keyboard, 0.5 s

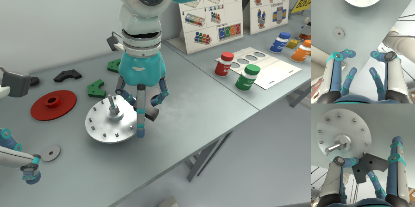R -28 230 220, -5 100 0, 100 5 0, 30, tips 0 -22 121, 84 0 118, 0 21 121, -84 0 118. L -198 202 46, 0 100 0, 97 0 25, 50, tips 0 31 123, 32 0 123, 0 -32 123, -31 0 123. Base. Head -29 47. Camera 331, 0 73 68, 100 0 0

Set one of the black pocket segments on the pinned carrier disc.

R> a11 f8 s7 q5 x15
